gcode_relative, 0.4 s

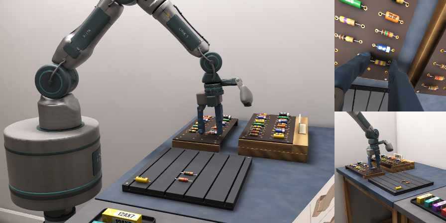R 610 -81 35, 12 -5 -99, 91 -39 13, 49. Camera 392 -1283 394, 3 97 -23, 100 -3 -1

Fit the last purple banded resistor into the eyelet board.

G91 G1 X0.3 Y0.3 Z-8.5 A0.0 B0.0 C0.0 S43.3
